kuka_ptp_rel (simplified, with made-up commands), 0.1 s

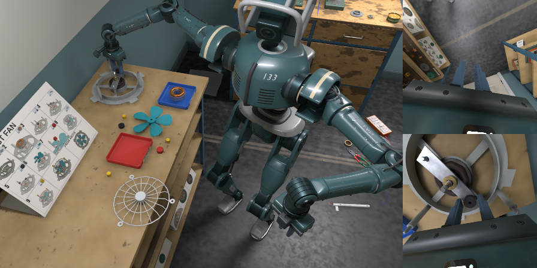R joints 58 104 -80 68 -74 73 -46, 224 -726 72, 1 0 -100, 15 -99 0, 34. L joints 86 71 -80 105 -89 97 -158, 429 366 149, 0 0 -100, 20 98 0, 20. Torso joints 412. Base. Camera 903 475 1065, -48 -45 -75, -67 74 -2

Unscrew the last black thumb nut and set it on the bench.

R: PTP_REL {A1 -0.05, A2 0.02, A3 -0.07, A4 0.03, A5 0.03, A6 -0.10, A7 12.00}
L: PTP_REL {A1 -0.05, A2 0.02, A3 -0.02, A4 0.04, A5 -0.03, A6 -0.07, A7 0.01}
